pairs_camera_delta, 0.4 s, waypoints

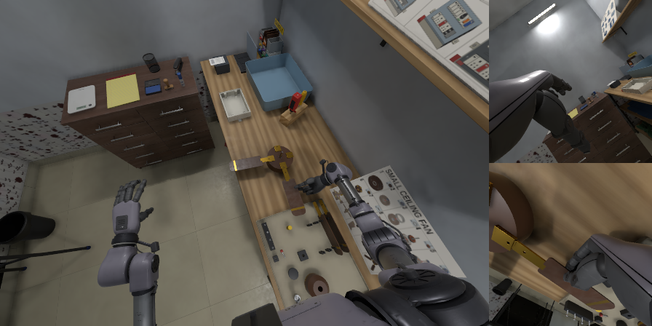R 275 129 866, -95 30 10, 21 35 91, 0, tips 15 40 124, 21 52 126, 5 52 125, -12 43 55, -28 40 51. L -355 121 588, -10 -35 93, 10 93 36, 96, tips 15 12 123, 26 -105 124, 5 -106 125, -16 -106 122, -40 -102 103. Base. Head -18 66. Camera 915, 0 -41 -91

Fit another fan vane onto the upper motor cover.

R: position x=+0 y=+0 z=+2 rotation rx=+0.3 ry=+0.0 rz=+0.1 thumb thumb_x=+6 thumb_y=+36 thumb_z=-21 index index_x=-2 index_y=-23 index_z=-12 middle middle_x=+0 middle_y=-17 middle_z=-10 ring ring_x=+0 ring_y=+0 ring_z=+0 little little_x=+0 little_y=-1 little_z=+1 | L: position x=+0 y=+0 z=+0 rotation rx=-0.6 ry=+0.1 rz=-0.3 thumb thumb_x=+0 thumb_y=+0 thumb_z=+0 index index_x=+0 index_y=+0 index_z=+0 middle middle_x=+0 middle_y=+0 middle_z=+0 | base forward=+0 left=+0 turn_left=+0.0 | head pan=+0.1 tilt=+0.0
